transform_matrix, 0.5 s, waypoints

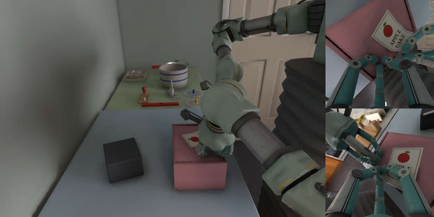R 415 -26 138, 33 79 -53, 11 -58 -80, 0, tips 0 -6 145, 10 5 144, -6 4 145. L 437 37 115, -3 -50 -87, -7 -86 50, 12, tips 0 14 146, 12 -7 147, -12 -7 146. Base. Camera 553 559 509, 4 -90 -44, -100 -2 -5
right matrix: 0.939 0.107 0.327 0.415 -0.207 -0.584 0.785 -0.026 0.275 -0.805 -0.526 0.138; gripper: 0.000; thumb: 0.000 -0.006 0.145; index: 0.010 0.005 0.144; middle: -0.006 0.004 0.145
left matrix: 0.997 -0.070 -0.034 0.437 -0.078 -0.862 -0.500 0.037 0.006 0.501 -0.865 0.115; gripper: 0.012; thumb: 0.000 0.014 0.146; index: 0.012 -0.007 0.147; middle: -0.012 -0.007 0.146
base: 0.000 0.000 0.000

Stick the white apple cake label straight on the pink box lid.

right matrix: 0.915 0.102 0.391 0.420 -0.262 -0.587 0.766 -0.024 0.308 -0.803 -0.510 0.158; thumb: 0.000 -0.002 0.143; index: 0.005 0.004 0.142; middle: 0.000 0.000 0.141
left matrix: 0.989 -0.130 -0.072 0.453 -0.149 -0.869 -0.471 0.053 -0.001 0.477 -0.879 0.141; gripper: 0.018; thumb: 0.000 0.014 0.147; index: 0.014 -0.018 0.149; middle: -0.012 -0.007 0.147
